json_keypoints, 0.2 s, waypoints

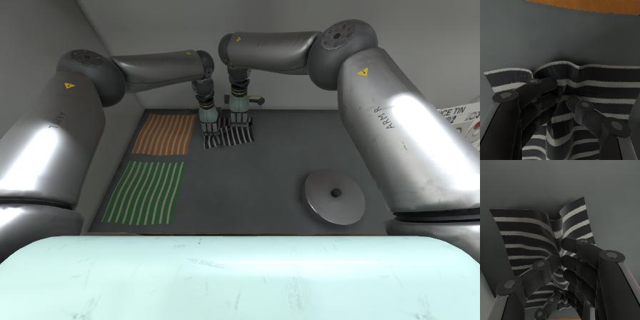R 642 3 858, -1 0 -100, -100 4 1, 0, tips 0 -9 144, 23 10 147, 0 8 145, -23 10 147. L 645 131 799, -1 0 -100, 100 -2 -1, 12, tips 0 17 146, 23 -13 147, 0 -13 147, -23 -14 147. Base. Head 0 58. Camera 125 1 1372, 53 0 -85, 0 -100 0
{"right": {"points": [642.8, 3.1, 978.0, 651.6, 2.9, 857.9, 631.6, 3.6, 858.1], "thumb": [0.0, -8.9, 144.5], "index": [23.0, 10.3, 146.5], "middle": [0.0, 8.2, 145.1], "ring": [-23.0, 9.8, 146.7]}, "left": {"points": [647.0, 131.3, 918.7, 661.3, 131.0, 798.5, 629.3, 131.7, 799.0], "thumb": [0.0, 17.2, 145.6], "index": [23.0, -12.7, 146.8], "middle": [0.0, -12.5, 146.6], "ring": [-23.0, -14.1, 146.7]}, "base": [0.0, 0.0, 0.000], "head": [0.000, 1.012]}

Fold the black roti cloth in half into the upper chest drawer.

{"right": {"points": [643.0, 3.2, 978.1, 651.8, 3.0, 858.0, 631.8, 3.7, 858.2], "thumb": [0.0, -4.9, 142.9], "index": [23.0, 10.0, 146.4], "middle": [0.0, 2.1, 142.8], "ring": [-23.0, 9.5, 146.6]}, "left": {"points": [646.3, 131.5, 916.4, 655.0, 131.4, 796.2, 632.9, 131.9, 796.7], "thumb": [0.0, 9.2, 142.6], "index": [23.0, -9.5, 145.9], "middle": [0.0, -9.5, 145.6], "ring": [-23.0, -10.1, 145.7]}, "base": [-0.1, -0.1, 0.000], "head": [0.002, 1.012]}
